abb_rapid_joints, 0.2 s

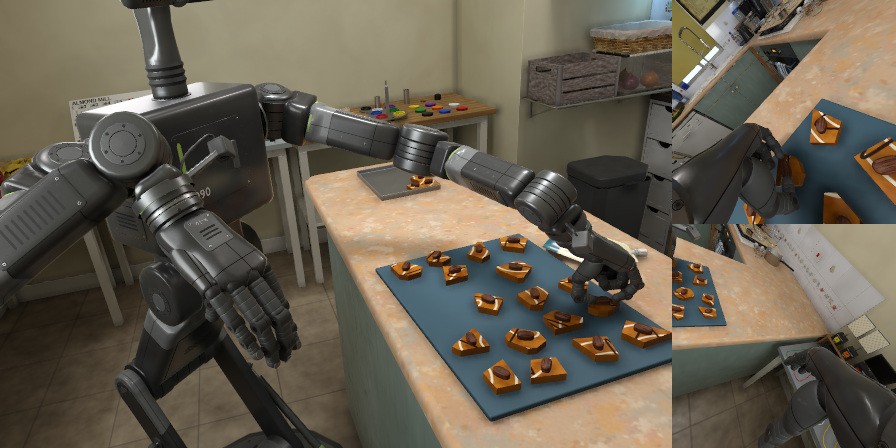R joints 66 64 -40 130 -113 97 -127, 402 -268 1132, 0 0 -100, 100 0 0, 96, tips 15 -12 123, 21 106 124, 4 106 125, -13 107 122, -28 104 102. L joints 72 22 -72 52 36 -72 68, 683 253 931, 0 1 -100, -83 -56 0, 16, tips 17 -24 107, 18 -66 108, 7 -44 74, -10 -40 66, -21 -39 59. Torso joints 354. Base. Camera 773 -568 1458, -56 72 -42, 81 57 -10
T_ROB_R: MoveAbsJ [66.0,64.3,-40.4,129.9,-113.0,97.4,-126.7], vmax, fine, tool0;
T_ROB_R: g_MoveTo 96.0;
T_ROB_R: Set_thumb [14.9,-12.0,123.1];
T_ROB_R: Set_index [21.1,105.6,124.2];
T_ROB_R: Set_middle [3.9,106.3,125.3];
T_ROB_R: Set_ring [-12.5,106.7,121.6];
T_ROB_R: Set_little [-28.2,104.3,102.2];
T_ROB_L: MoveAbsJ [72.1,22.1,-71.8,52.0,35.8,-71.6,67.7], vmax, fine, tool0;
T_ROB_L: g_MoveTo 15.9;
T_ROB_L: Set_thumb [17.0,-23.8,106.7];
T_ROB_L: Set_index [17.7,-65.8,107.5];
T_ROB_L: Set_middle [6.6,-43.6,73.7];
T_ROB_L: Set_ring [-9.5,-40.2,65.7];
T_ROB_L: Set_little [-20.9,-39.2,59.4];
Set_torso [354.1];
Set_base [0.0,0.0,0.0];

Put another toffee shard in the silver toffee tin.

T_ROB_L: g_MoveTo 9.1;
T_ROB_L: Set_thumb [17.0,-28.5,105.7];
T_ROB_L: Set_index [17.7,-60.0,107.6];
T_ROB_L: Set_middle [6.6,-43.9,73.1];
T_ROB_L: Set_ring [-9.6,-40.3,65.3];
T_ROB_L: Set_little [-21.6,-39.3,58.9];
